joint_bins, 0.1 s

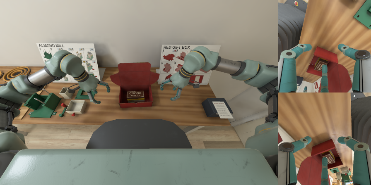R joints 81 51 -84 119 -120 97 90, 425 -188 151, -1 21 -98, -61 77 17, 80, tips 0 -49 146, 41 24 146, -41 24 146. L joints 61 56 -59 123 -132 114 83, 405 232 150, 1 -21 -98, 53 83 -17, 80, tips 0 49 147, 41 -24 147, -41 -24 146. Torso joints 412. Base. Head 0 55. Camera 98 2 616, 57 0 -82, 0 -100 0

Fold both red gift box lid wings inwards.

122 127 139 114 143 122 132 144 128 128 128 128 128 128 128 128 128 122 126 142 115 142 122 135 145 128 128 128 128 128 128 128 128 128 128 128 128 128 128 128
